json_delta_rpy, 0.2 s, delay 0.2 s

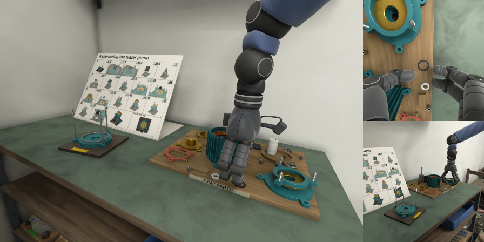R 567 -557 39, 0 0 -100, -94 33 0, 36, tips 0 -30 158, 15 28 160, -15 28 160. Base. Camera 141 -498 303, 93 20 -30, 22 -97 4

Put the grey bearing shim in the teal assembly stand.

{"arm": {"position": {"x": 0.6, "y": -1.4, "z": -9.0}, "grip": 0.24}}
